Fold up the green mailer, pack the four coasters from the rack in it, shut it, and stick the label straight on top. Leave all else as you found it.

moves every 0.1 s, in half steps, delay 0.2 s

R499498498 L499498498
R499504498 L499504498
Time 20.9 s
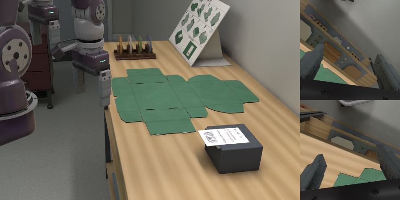C526 R464606472501600501428500570094e448486442 L420590528500600499429500570094e385482496

R499516498e500518500 L499516498e500518500
R499532498e499534498 L499532498e499534498
R499546498e501546502 L499544498e500544500
R499550498e502548506 L499550498e503546503
R499548498e503546503 L499548498e503546503
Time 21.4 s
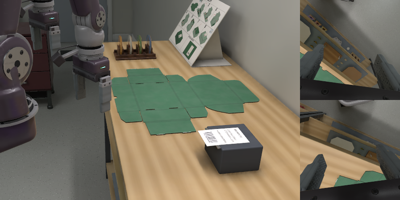C526 R464614472500600500428500570094e449493443 L420599528500600499429500570094e386488497

R499542498e500542500 L499542498e500542500
R499538498e499540498 L497538497e499540498
R497532497e498536494 L499532496e496538495
R499520498e495528491 L500520497e495530494
hold
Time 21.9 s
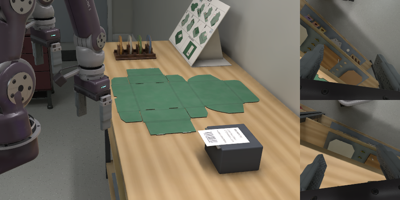C526 R464625472501600501428500570094e449505443 L420609528500600499429500570094e386500497

hold
hold
hold
hold
B501502499
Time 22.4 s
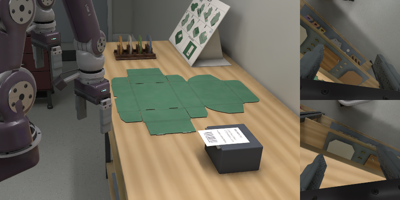C526 R464626472501600501428500570094e448506442 L420610528500600499429500570094e385501496

B503507494
B507515486
B512523478
B516531472
R498500504 B520539465
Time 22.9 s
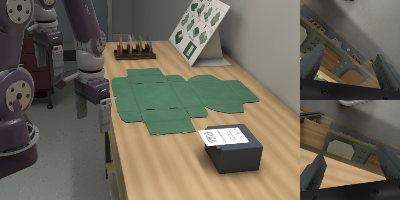C526 R463626476501600501432500573094e446506446 L422610534500600500432500573094e386501503

B524545459
B526550454
B528554451
B531557448
B532559446
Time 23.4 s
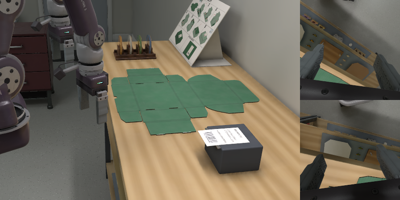C526 R462626489501600501443500582094e440506464 L429610553500600500444500583094e389501529

B532560444
B533561443
B531558446
B530556448
B528552452
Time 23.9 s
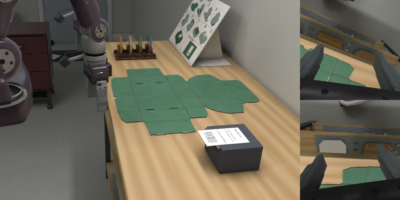C526 R463626509501600500462500592094e437506488 L444610577499600499462500593094e400501562

B525547457
B522542462
B518536468
B513527476
B510519482
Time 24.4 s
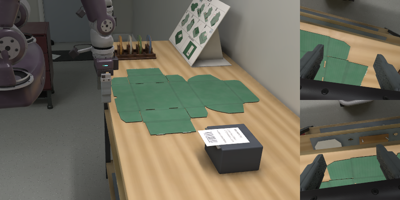C526 R467626523501600500477500597094e437506506 L459610594499600499477500597094e413501585

B506511489
hold
hold
hold
hold
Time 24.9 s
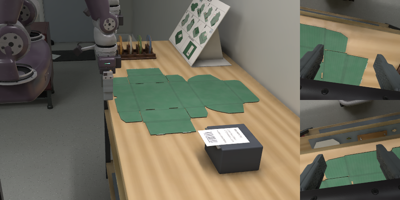C526 R468626525501600500480500598094e438506510 L463610596499600500481500598094e416501590

hold
hold
hold
hold
R547502499500500497485 L536522498500500497485
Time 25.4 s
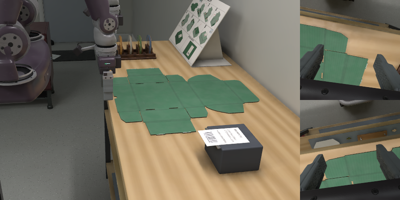C526 R468626525501600500480500598094e438506510 L463610596499600500481500598094e417501590

R598506500502500496471 L575546498502500496471
R621508499 L592556500502500496500
R621508499500500497485 L594556501500500494485
R619506498500502494500 L591556501502500493500
R607504498501502492500 L581550499502500493500
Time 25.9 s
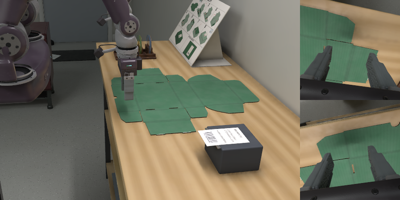C526 R495628525502600501481500598050e451514510 L484623596502600500481500598050e434512591

R565502499500500494500 L548530498502500493500
L514508498
hold
hold
R500498500
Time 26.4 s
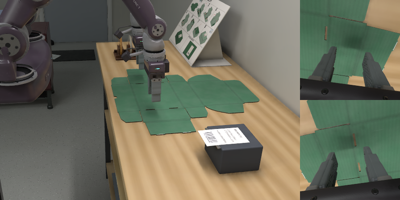C526 R506628525505600501481500598050e458519509 L492628596505600502481499598050e442520591

hold
R505512493 L503512495
R508532485 L508530485
R514544480 L513544478
R516548478 L514550477
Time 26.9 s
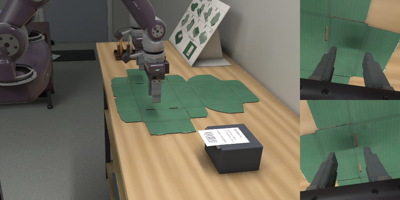C526 R508632523505600501481500598050e460522509 L494632595505600502481499598050e445522590

R511546482 L511546482
R505536490 L503536492
R499522498 L499522498499500498500
L497514500
hold
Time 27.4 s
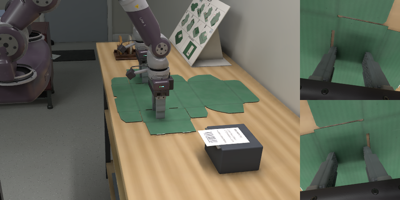C526 R511641520506600501481500598050e466529508 L496641591506600501481500598050e450529589

hold
R478508496 L478510496
R457506493 L458506491
R437506488 L439506487
R430506486 L430506486
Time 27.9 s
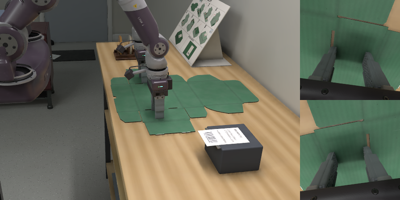C526 R506641519506600501481500598050e464527508 L492641590506600501481500598050e448527588

R436508487 L433508487
R446508489 L447508490
R464508494 L466508495
R485502497 L485502497
R504480499501500502500 L504480505497500503500
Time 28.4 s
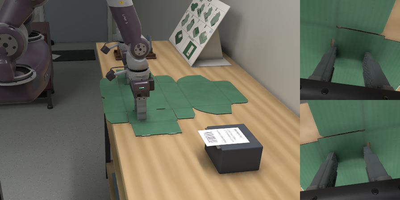C526 R495641517506600501481500598050e459522507 L480641588507600501481500598050e443523587

R524456500504500502500 L523456512
R551456501508500501500 L548456522494500500500
R572474501511500501500 L566474528492500497500
R584486502511500501500 L576486533489500496500
R585488503510500499500 L577486531489500496500
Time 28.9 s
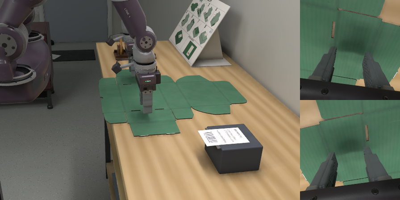C526 R507634517505600507481494598050e460521504 L492633593507600495481506598050e443522590

R584484502510500499500 L576484533490500495500
R575484498510500499500 L569484531490500495500
R544490499507500499500 L540490519
R513496500 L512498505
hold
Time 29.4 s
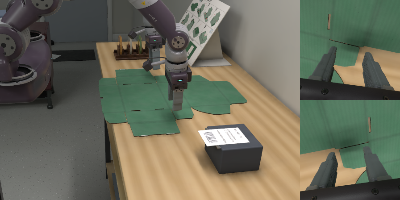C526 R525631517503599515481486597050e469529501 L509631599509599488481514597050e450530597

hold
L497498500
hold
R511516501 L508514501
R534542503 L525540502
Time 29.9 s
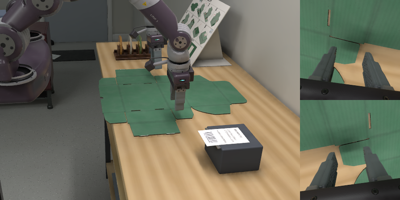C526 R525631517504599515481486597050e469529501 L509631599510599488481514597050e450530597

R537552503 L528552502
R518542503 L517544498
R499524508 L503524492
R490506516 L498506483
R492498518 L499498480
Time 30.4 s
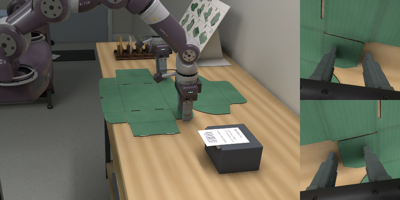C526 R531641518504599515481486597050e475539502 L514641599509599488481514597050e455539597

R496490511 L501490489
R498476510 L502476490
R495462515 L501460486
R491458521 L500456479
R491462523 L502460475
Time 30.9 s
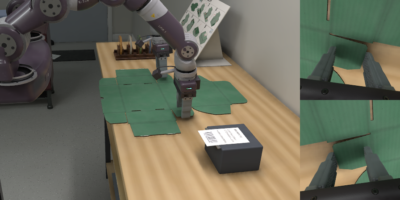C526 R531635520505599513481488597052e473536503 L514635596509599489481512597051e454536596

R497482508510502502500 L499482493492500499500
R502510477520502504500 L494510524482500497500
R507520462518500503500 L493520538482500494500
L496508522
R498498494
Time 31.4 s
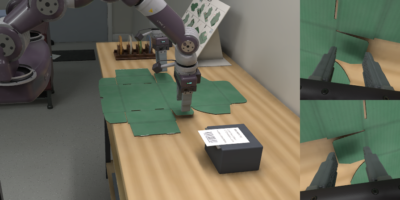C526 R531634518503597522481479596050e473536499 L514634599511598481482521596050e453535599

hold
hold
L497500500498500501500
R498502501503500500500 L499502498
R498518507508500501500 L499518496493500498500
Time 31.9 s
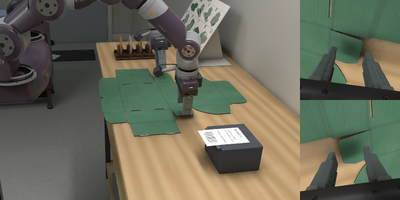C526 R531634517503597523481478596050e473536498 L513634600511597479482522596050e453535600

R498530510513500502500 L499532493486498496500
R497514515510500502500 L500516487
R494486521 L501486480496500498500
R490464525 L501462473
R488454535 L503454463
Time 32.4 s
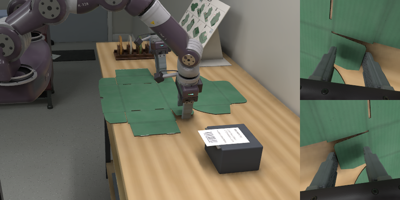C526 R531636520502596529482472594052e475539498 L514636597513596474481528594052e454538601

R487462546 L506462455
R489468552 L509468450
R489478554 L510478444
R486486557 L510486441
R486496551 L508496448
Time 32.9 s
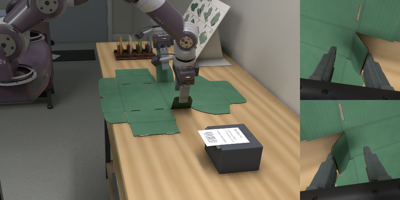C526 R528628532502596529482471594050e471533504 L516628585513596473481529594050e452532594

R488506545 L506506455
R490518538 L506516461
R490526535 L507524462
R492528528 L505530472
R496530520 L503532482
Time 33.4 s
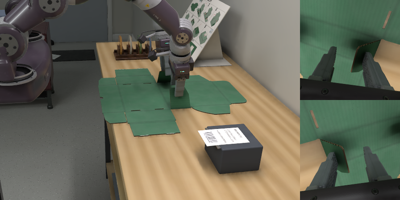C526 R526631544501595530481471594050e470535511 L519630573513596473481529594050e455535588

R496532511 L499532490
R497530505 L499530493
R498518501 L497518497
R499498498 L498500501
R499464493 L495466507
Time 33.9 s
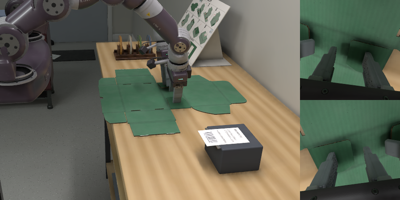C526 R525638547502595530481471594050e472539513 L519638570513595473482529594050e457540586

R501426483 L495426515
R501402470 L491400529
R496404461499494498504 L479402537501500502490
R468444466489472496500 L439450521516500510500
R437488475479450491504 L408502500529506512500
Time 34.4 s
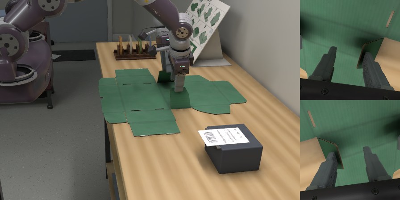C526 R525619540502596529477472593054e467528509 L516619576512596475481527594040e451528589

R422508477474440488500 L433522484520530499500
R419510480474436488508 L476522476503554485503
R420510487475434487500 L498522473496564480500
R424512494478434487513 L502522475493564477500
R425512499481434487500 L501520473493566477500
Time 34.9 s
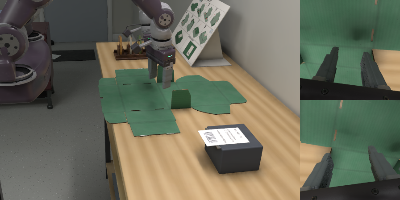C526 R507621536502599510432495573066e456518511 L505624572512597481515517597043e445523584

R425514504484434487511 L501520473493566477504
R424516507487434485500 L501520470490566477500
R427516505487438482504 L499520472492564478500
R438518498486450475500 L500518476493556480500
R445518495488462468500 L499516480494550481500
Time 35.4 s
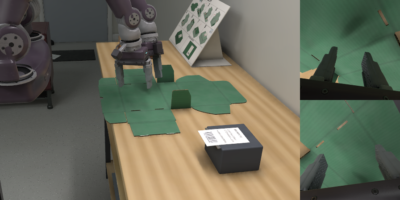C526 R485626537518598499403518513094e443512516 L506631563515592463576513564047e447528585

R449518493493470467500 L497512481493546482503
R457518493495476467500 L497510481494540484500
R464518489495482470500e434538472 L497510484497532487500e506510500
R467516489495484470500e465520496 L498510486497530490500e514514501
R469514495498486473500e485510513 L500512487497530490500
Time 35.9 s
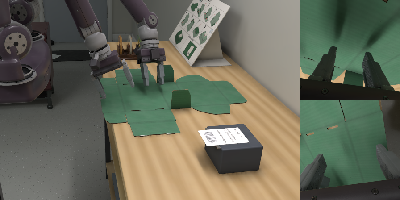C526 R473631535546589501412546488094e423518511 L505635559512588454595503530050e450534586

R481508503501490483500e495504512 L500526494498518494500
L497536497
L497522500499500498500
R497498500500500500500 L499498498500500500500
hold
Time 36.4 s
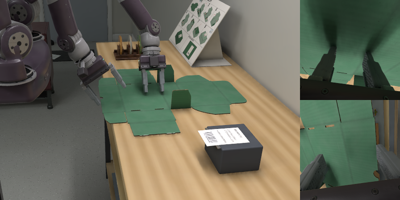C526 R470633535555584503418555483094e421520513 L506639558509587451598501519050e453538586

hold
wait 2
R501528504502500499500e514524519 L497502500e500498500
R505552509502500496500e529542536 L497504500e503502500
R511532509e525528529 L498506501e502504499
R514498507e512500508 L498508501e503506497
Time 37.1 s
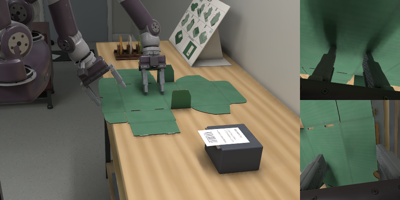C526 R470639536556583504419556484094e424525517 L506639557509587451598500519050e453539586

R510482502e504484499 L499510498e502508499
R506478500e503480497 Le502510499
R507474502500500503500
R513472502499500508500
R518472503498500513500 L497510500
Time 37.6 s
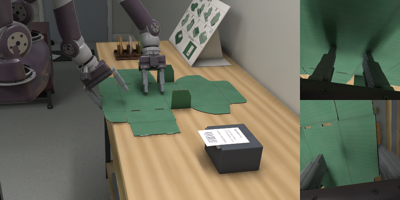C526 R472636537556583504418555483094e426521518 L506640558509587451598500519050e453539586

R524470506497500515500
R532470507496502520500
R539474509495502525500
R540482510495500525500
R539488509496500522500
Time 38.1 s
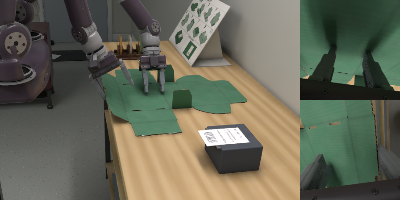C526 R478628538538593500409537482094e435510519 L506640558510587451598500520049e453539586

R539492509496502520500
R538498510498502523486
R537502513502500527500
R540508516506498529500
R546518516508498522500
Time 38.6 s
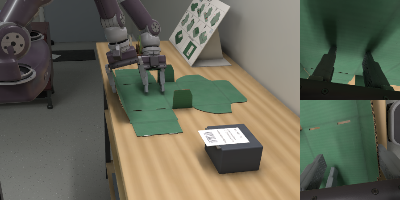C526 R488627539518598496403517482082e448511521 L506640558510587451598500520050e453539586

R551528517509498513500
R547536512510500505500
R535536507508500501500
R518522503
R503500497
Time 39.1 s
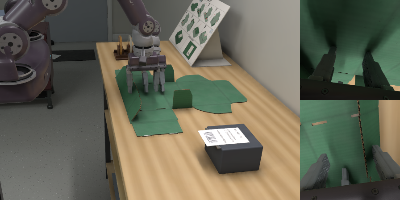C526 R500634543501600503402502481081e460521521 L506640558510587451598500520050e453539586

R491476489
R479452479
R471440475
R467442468504504499494
R460456447512514505500
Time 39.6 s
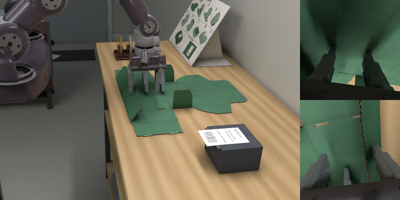C526 R496625539503600504402503481080e454514517 L506639558510587451598500520050e453539586

R453470430519522510496
R446478425522526510500
R437484430521526509500
R427492436518526506500
R419500440515524503500
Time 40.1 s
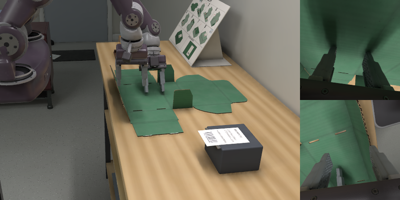C526 R485618523500598518400500498070e444503501 L506640558509587451598500519050e453539586

R415504441513524502500
R419516449510524499500
R426544469509524495500
R443558486505518493500
R468538493499510496500
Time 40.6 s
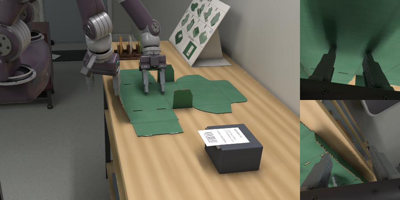C526 R464620508505595532402499520070e438501490 L506640558509587451598500519050e453539586

hold
R496498501498500501500
R498498501
hold
hold
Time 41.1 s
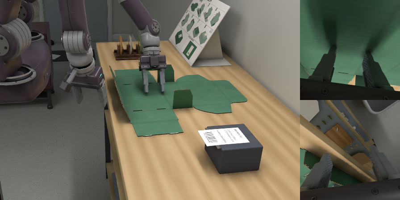C526 R458627507509594532404500527070e438504489 L506640558509587451598500519050e453539586

R515516503500498497500
R531534505500498494500
R538538507502498493500
R543534507501496492500
R564524510501490489500
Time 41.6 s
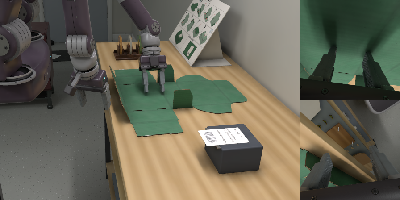C526 R464633508511594533403503525070e443510490 L506640558509587451598500519050e453539586

R581510515500484484500
R578502523497478484500
R561496534495470485500
R536494548494466487500
R516494558494466487492
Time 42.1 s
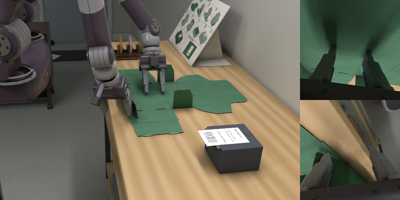C526 R480637512515593534401513511070e451516493 L506640558509587451598500519050e453539586

R498492559495466485500
R489490554495470488480
R483490551496480493500
R482490547500494497486
R488492535
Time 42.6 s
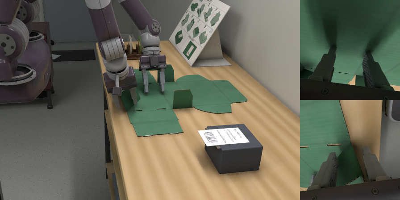C526 R483635527516593533405523480042e447517503 L506640558509587451598500519050e453539586

R491494521
hold
R497498503
R498498501500498500490
R498500501500498500490
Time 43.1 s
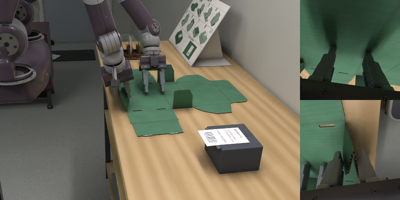C526 R480634534516593533405524479028e444516505 L506640558509587451598500519050e453539586

R498500501500500500495
hold
hold
hold
R499496498500500500535
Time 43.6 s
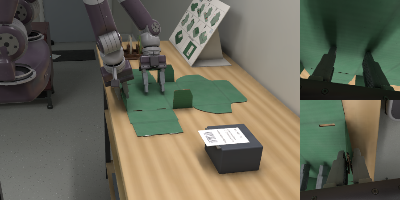C526 R480634534516593533405524479015e444516505 L506640558509587451598500519050e453539586

R497482497500500506500
R496462493498500513500
R498432489491500521500e487452490
R505414485487500527504e464458486 L494504502503500500500
R527440498484500522500 L489474515510498502500
